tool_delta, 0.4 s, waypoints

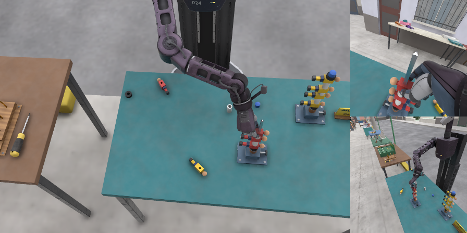R 197 1172 523, 43 90 -6, -14 0 -99, 8, tips 12 24 104, 13 52 105, 5 38 52, -9 35 47, -18 35 43. Base. Camera 1394, -7 89 45, 100 8 0

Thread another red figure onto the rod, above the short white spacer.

R497500506500500500492t502513496i502487496m500500500r500500500l501499501 B500500500
